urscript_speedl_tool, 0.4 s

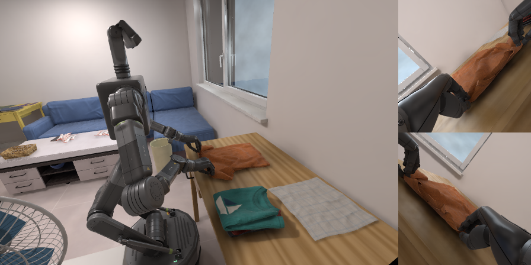R 7 579 817, 38 89 23, 76 -45 47, 0, tips 15 43 123, 23 53 126, 4 51 125, -13 50 121, -29 54 110. L -51 577 1062, 43 90 -5, -89 44 10, 0, tips 14 -39 124, 21 -51 126, 4 -51 125, -13 -52 122, -29 -54 110. Base. Camera 1362, -3 39 92, 100 7 0

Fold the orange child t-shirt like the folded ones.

speedl(in_tool([0.000, 0.000, 0.000, 0.00, 0.00, 0.00]), a=5) # right
rq_move(176) # right
set_thumb([-0.001, -0.042, 0.007]) # right
set_index([-0.001, 0.036, 0.003]) # right
set_middle([0.001, 0.027, 0.001]) # right
set_ring([0.002, 0.026, -0.002]) # right
set_little([0.004, 0.018, -0.004]) # right
speedl(in_tool([0.000, 0.000, 0.000, 0.00, 0.00, 0.00]), a=5) # left
rq_move(177) # left
set_thumb([-0.002, 0.043, 0.006]) # left
set_index([0.000, -0.035, 0.000]) # left
set_middle([0.000, -0.029, 0.000]) # left
set_ring([0.001, -0.022, -0.003]) # left
set_little([0.003, -0.020, -0.003]) # left
set_base([0.000, 0.000, 0.000])
